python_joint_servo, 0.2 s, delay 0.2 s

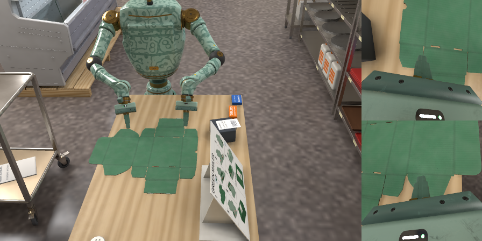R joints 62 20 -72 73 45 -61 62, 660 -89 50, 65 17 -74, 25 -97 0, 0. L joints 60 34 -65 79 60 -70 57, 642 218 51, 54 -7 -84, -13 -99 0, 0. Torso joints 333. Base. Camera 2179 317 1176, -81 -7 -58, -5 100 -4
right.servo_j([1.088, 0.347, -1.254, 1.265, 0.788, -1.059, 1.085])
right.gripper.move(0.000)
left.servo_j([1.049, 0.587, -1.127, 1.372, 1.045, -1.219, 0.992])
left.gripper.move(0.000)
torso.move(0.333)
base.move(0.000, 0.000, 0.000)

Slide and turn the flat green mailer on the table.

right.servo_j([1.088, 0.347, -1.253, 1.267, 0.785, -1.059, 1.087])
left.servo_j([1.067, 0.400, -1.165, 1.200, 0.794, -1.036, 1.023])
